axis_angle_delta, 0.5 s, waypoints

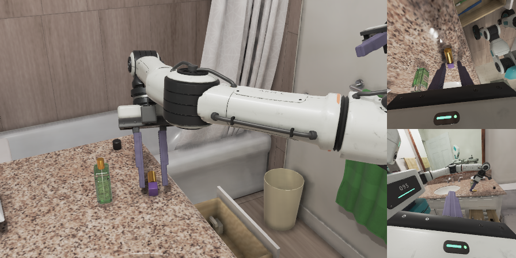R 409 -62 628, -29 95 -10, 90 23 -37, 0. L 448 456 397, -52 16 -84, -31 -95 1, 37. Camera -261 713 900, 80 -40 -45, -45 -89 0

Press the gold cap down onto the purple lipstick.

right position: 0.0 0.0 -0.1; rotation: 0.97 0.23 -0.03 0.4; gripper: 0.0
left position: 0.3 0.1 -0.2; rotation: 0.35 0.94 -0.02 12.1
